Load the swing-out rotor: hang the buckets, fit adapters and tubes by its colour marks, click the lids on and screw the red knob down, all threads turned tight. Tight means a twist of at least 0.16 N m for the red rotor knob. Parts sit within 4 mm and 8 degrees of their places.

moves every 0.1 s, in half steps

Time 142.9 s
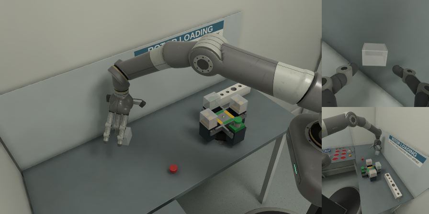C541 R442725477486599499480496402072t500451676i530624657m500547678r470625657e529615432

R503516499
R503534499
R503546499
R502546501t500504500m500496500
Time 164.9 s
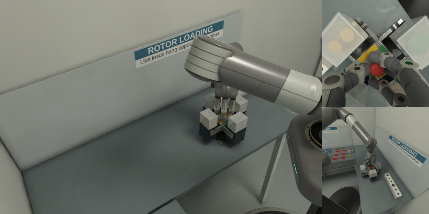C541 R556717483500600500473500404026t500479676i530495673m500528678r470496673e523601402

R498500499500502500500
hold
hold
Rt500518493
R498498495t500509497m500489497
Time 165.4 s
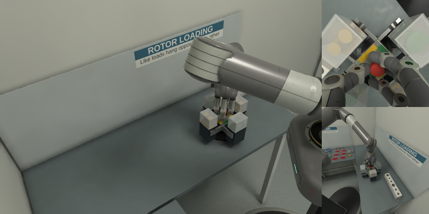C541 R556717483500600500472500404026t500479676i530495673m500528678r470496673e523601403

R498498492t500499500m500500501
Rt500499500i500502500m500502500r500502500
R498494495t500498499i500503500m500504500r500503500
R499482497t500498499i500505500m500505499r500505500
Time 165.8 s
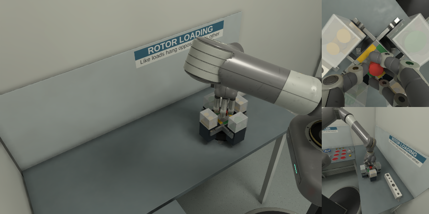C541 R556716483500600500472500404031t500474677i530496673m500529679r470497673e523601402

R499470497500492500500t500494499i500517503m500509500r500517503
R501472498500452500500t500490499i500525504m500508500r500525504
R503478499500410500500t500494500i500526505m500503500r500525504
R504488502500394500500t500499500i500519503m500498500r500518503
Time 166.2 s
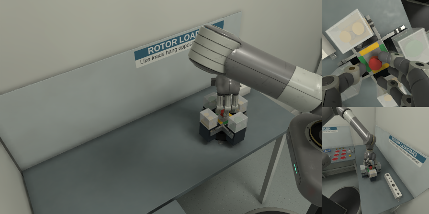C541 R556710482499600500508500400047t500467676i530518676m500537678r470519677e527591402

R502496501501392498500m500495499
R500500500501388498500m500493499
R500500500500386500500m500494500r500502500
R500500500500384500500i500501500
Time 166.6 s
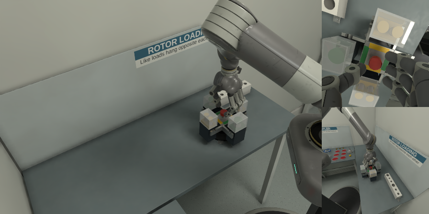C541 R556710482500600500580500441039t500469676i530528678m500531678r470528678e536579408

R500498500500386500500
R498498499500386500500
R500500500500384500500
R502500501500386500500
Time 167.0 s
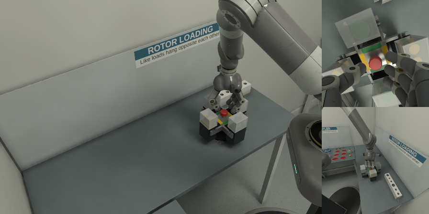C541 R556710482500600500597500526037t500469676i530528678m500529678r470529678e547570415

R500500500500386500500
R500500500500386500500
R500500500500386500500
R500498500500386500500
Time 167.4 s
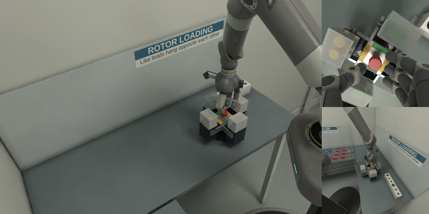C541 R556710483500600500541500591037t500469676i530528678m500529678r470529678e557563421

R501498498500386500500
R501500498500386500500
R500500500500386500500
R500500500500386500500
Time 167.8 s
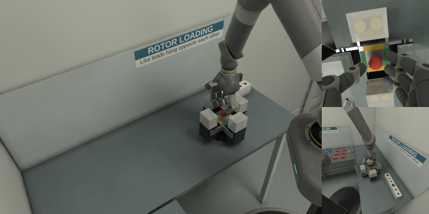C541 R556710483500600500455500589037t500469676i530528678m500529678r470529678e567559427

R500500500498386499500
R500500500500386500500
R500500500500386500500
R501500498500386500500
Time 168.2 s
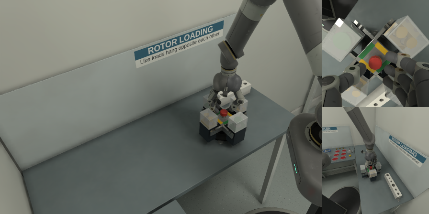C541 R556710483500600500405500532037t500469676i530528678m500529678r470529678e576558432

R500500500500386500500
R500500500500386500500
R500500500498386499500e529500518
R501500498498386499500
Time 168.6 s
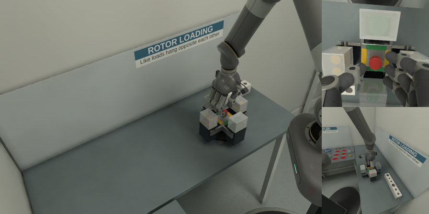C541 R556710483500600500422500437037t500469676i530528678m500529678r470529678e583557437

R498500499500386500500
R500500500500386500500
R501500498500386500500
R500508500499386502500
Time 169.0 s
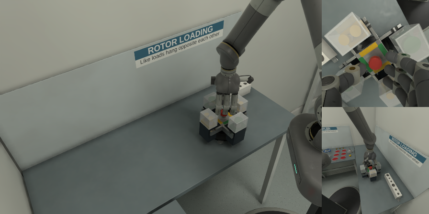C541 R556710482500600500489500401037t500469676i530528678m500529678r470529678e591558441

R502520501499390502500
R502528501500426500500i500501500
R500530500500472500500t500502500i500498500m500497500r500498500e502520526
R499524497t500505500i500496500m500494500r500495500e503516520
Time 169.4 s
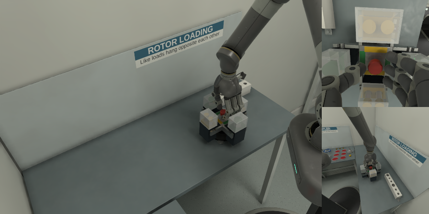C541 R556715483500600500553500415036t500469676i530529678m500529678r470528678e595562448

R501514498e507510513
Rt500505500i500496500m500494500r500495500e503504506
Rt500499500i500496500m500499499r500495500
Ri500496500m500500499r500495500
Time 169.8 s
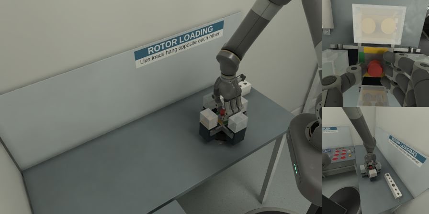C541 R556717482500600500552500415030t500472676i530524678m500525679r470523678e596563450

R500502500i500496500r500495500
Ri500496500r500495500
Ri500496500r500495500
Ri500496500r500495500
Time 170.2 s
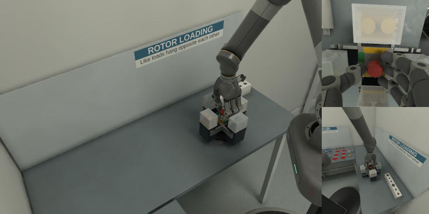C541 R556717482500600500552500415032t500470676i530520678m500526678r470518678e595563450

R498500504i500496500r500495500e507504504
Ri500496500r500495500e508504507
R498500504i500496500m500500501r500495500
Ri500496500m500499500r500495500
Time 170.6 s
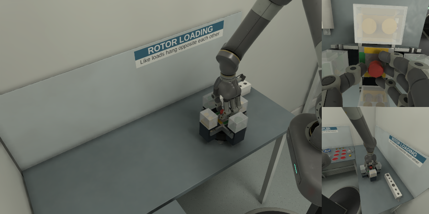C541 R556717483500600500552500415033t500470676i530515678m500527678r470511678e596564451

Ri500496500m500499500r500495500
Ri500496500
R500500500500506500500i500496500r500498500e504502502
R500500500500518500500i500496500e502502501
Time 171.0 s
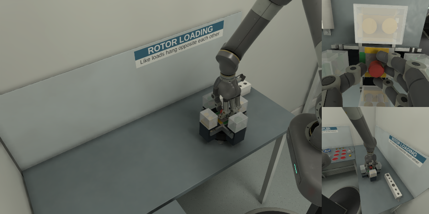C541 R556717483500600500550500414034t500470676i530510678m500528679r470507678e597564451

R502500501500536500500t500506498i500498499m500495498r500497498
R502500501500560500500t500515495i500495497m500491497r500493496
R500500500500586500500t500522492i500492496m500487496r500489495
R500500500500604500500i500492496m500487496
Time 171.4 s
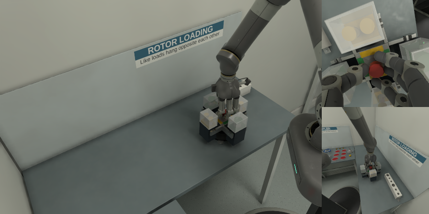C541 R556717483500600500507500400027t500476674i530505675m500527678r470501675e593563449

R501498498500610500500t500518493m500485496r500493498
R502498496501610498500i500496499m500483496
R500498496501610498500
R499498497500610500500m500482495r500498500
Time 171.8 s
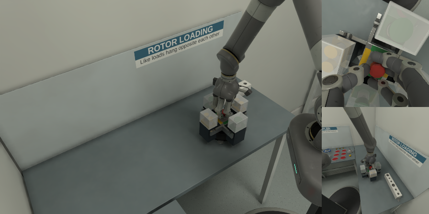C541 R557717483500600500430500429026t500478674i530499673m500528678r470494673e586562445

R499500497500610500500i500499500
R497500496501612498500t500517494i500499500
R497498496501612498500m500481495
R498498499500610500500
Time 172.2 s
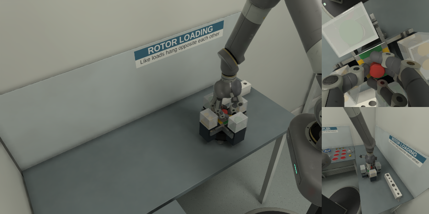C541 R557717482500600500400500507026t500478674i530498673m500528678r470493673e579561440

R498500499500610500500
R497500501501610498500t500518493i500499500r500499500
R497500501501612498500
R499500502500612500500
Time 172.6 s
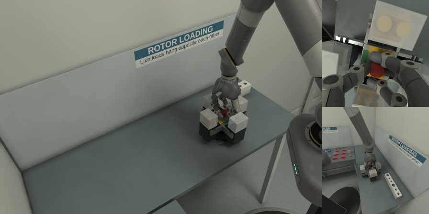C541 R556717482500600500431500572026t500478675i530497673m500528679r470493673e571562435

R498500504500610500500
R498500504501610498500i500499500m500479494
R500500504501612498500
R500500504500612500500e448520469
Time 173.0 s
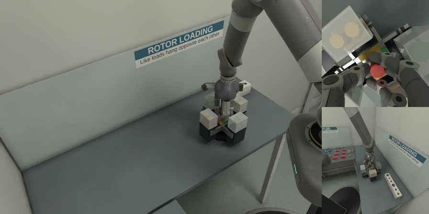C541 R555717481500600500520500598026t500478675i530496673m500528679r470492673e561564429

R502500505500610500500
R503500504500610500500
R503500504500612500500
R503500504498612499500
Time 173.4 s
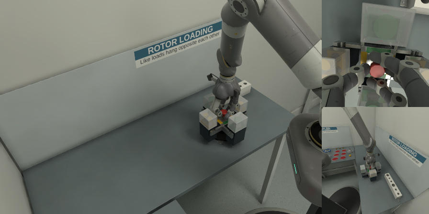C541 R555717482500600500587500549026t500478675i530496673m500528679r470492673e550569422

R504500502498612499500
R504500502500610500500
R504500500500608500500e448544465
R504500500500606500500
